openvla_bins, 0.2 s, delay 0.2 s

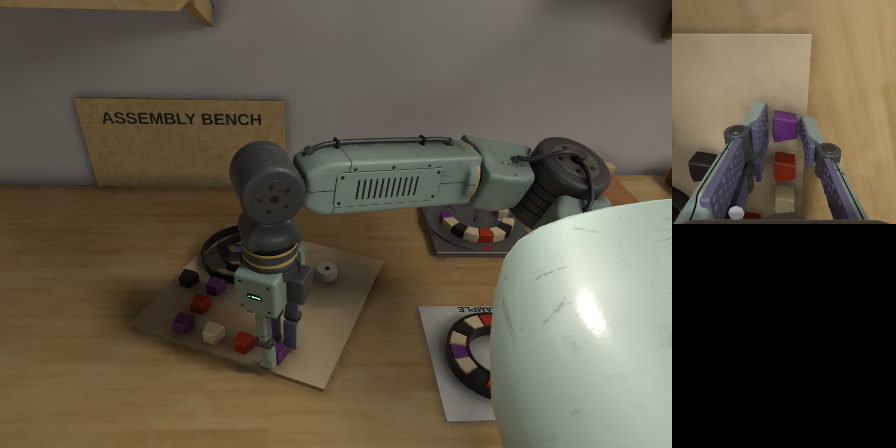R -80 159 661, -3 82 57, -35 52 -78, 29. Base. Camera 543, 3 -82 -57

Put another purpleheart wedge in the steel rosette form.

128 128 128 128 128 128 37 128 128 128
